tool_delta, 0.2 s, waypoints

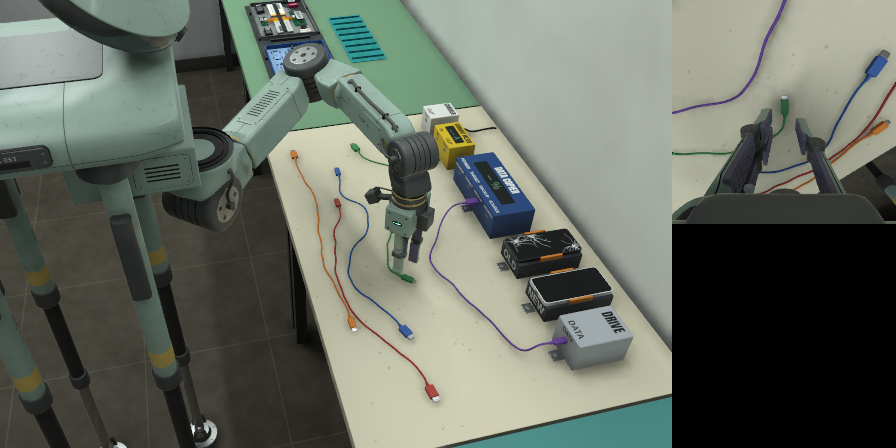R 133 919 951, 0 100 0, -52 0 -86, 30. Base. Camera 972, 0 66 75, 100 0 0

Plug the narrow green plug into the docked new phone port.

R501501508500500499500 B500500500
